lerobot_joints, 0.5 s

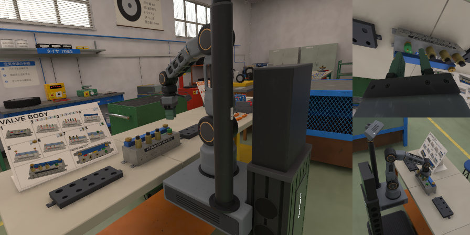R joints 12 -7 125 0 61 142, 368 -64 1029, 1 0 -100, -45 89 0, 34. Torso joints 465. Base. Camera -321 617 1262, 67 -70 -24, -73 -68 -7
{"j1.pos": 11.9, "j2.pos": -6.9, "j3.pos": 125.0, "j4.pos": 0.1, "j5.pos": 61.4, "j6.pos": 141.5, "grip.pos": 37, "t1.pos": 464.6, "forward.pos": 0.0, "left.pos": 0.0, "turn_left.pos": 0.0}

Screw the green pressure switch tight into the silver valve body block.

{"j1.pos": 12.1, "j2.pos": -18.0, "j3.pos": 126.0, "j4.pos": 0.1, "j5.pos": 71.6, "j6.pos": 141.3, "grip.pos": 37, "t1.pos": 464.5, "forward.pos": 0.0, "left.pos": 0.0, "turn_left.pos": 0.0}
